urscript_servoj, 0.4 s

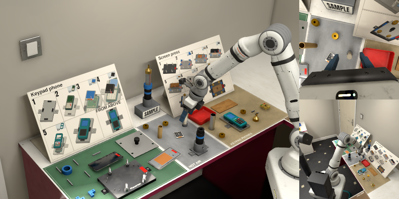R joints 32 24 116 -1 22 1, 507 -282 61, 25 -16 -95, -54 -84 0, 67. Torso joints 434. Base. Camera 657 1407 1223, 1 -84 -54, -100 -3 3
servoj([0.5607, 0.4170, 2.0322, -0.0151, 0.3872, 0.0195])
rq_move(101)
set_torso([0.434])
set_base([0.000, 0.000, 0.0000])

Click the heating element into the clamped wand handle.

servoj([0.5612, 0.4511, 2.0252, -0.0158, 0.3593, 0.0199])
rq_move(171)
set_base([0.000, 0.000, -0.0003])
